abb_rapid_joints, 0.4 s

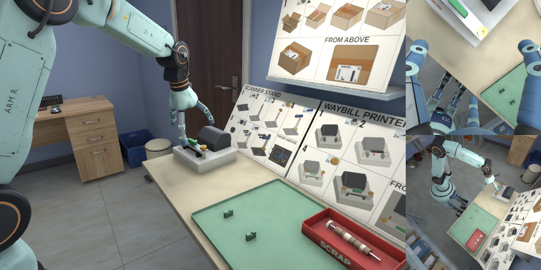R joints -13 12 95 -2 49 97, 509 122 200, 22 7 -97, 12 -99 -4, 142, tips 0 -82 146, 70 41 147, -71 41 146. Torso joints 191. Base. Camera 32 -499 488, 60 70 -37, 75 -67 -5
MoveAbsJ [-13.2,11.8,95.0,-1.7,49.2,96.8], vmax, fine, tool0;
g_MoveTo 142.1;
Set_thumb [0.0,-81.5,146.3];
Set_index [70.4,40.6,146.6];
Set_middle [-70.6,40.7,146.4];
Set_torso [191.4];
Set_base [0.0,0.0,0.0];

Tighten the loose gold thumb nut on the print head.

MoveAbsJ [-13.1,-7.4,117.4,-0.7,30.3,96.8], vmax, fine, tool0;
Set_thumb [0.0,-81.6,147.0];
Set_index [70.5,40.7,146.6];
Set_middle [-70.7,40.8,146.5];
